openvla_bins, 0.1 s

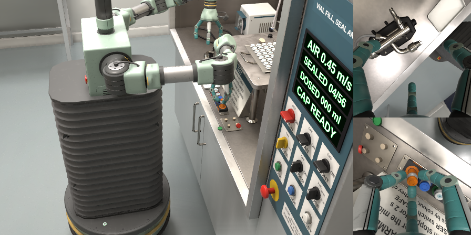R 202 -80 1787, 0 94 33, -22 -33 92, 25, tips 0 -20 146, 18 10 147, -17 10 146. L 157 -393 2028, -3 91 42, -7 41 -91, 121, tips 0 68 147, 59 -34 147, -59 -34 147. Base. Camera 1093, 1 -78 -62

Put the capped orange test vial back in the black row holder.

128 128 128 128 128 128 31 128 130 128 126 127 128 129 127 128 128 128 128 128 128 128 216 128 128 128 128 128 128 128 128 128 128 128 128
